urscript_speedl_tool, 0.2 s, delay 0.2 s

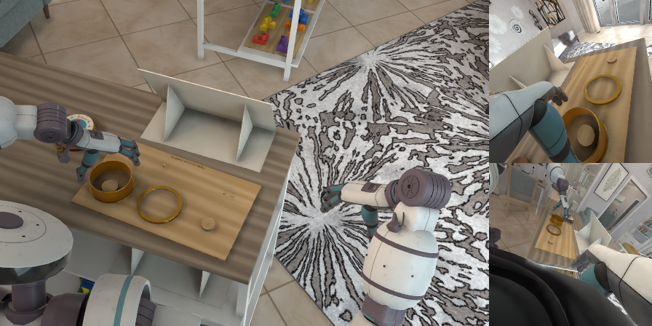R 325 1060 724, -1 100 0, -74 -1 67, 119, tips 21 -14 152, 30 130 154, 6 130 154. L -329 1195 975, 0 100 0, -89 0 -45, 119, tips 21 23 146, 30 -140 147, 6 -140 148. Base. Camera 2143, 4 76 65, 100 -6 0

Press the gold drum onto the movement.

speedl(in_tool([0.000, 0.000, 0.000, 0.00, 0.00, 0.00]), a=5) # right
rq_move(0) # right
set_thumb([0.000, 0.000, 0.000]) # right
set_index([0.000, 0.000, 0.000]) # right
set_middle([0.000, 0.000, 0.000]) # right
speedl(in_tool([-0.004, 0.000, 0.030, 0.00, 0.00, 0.00]), a=5) # left
rq_move(0) # left
set_thumb([0.000, 0.000, 0.000]) # left
set_index([0.000, 0.000, 0.000]) # left
set_middle([0.000, 0.000, 0.000]) # left
set_base([0.000, 0.000, 0.00])
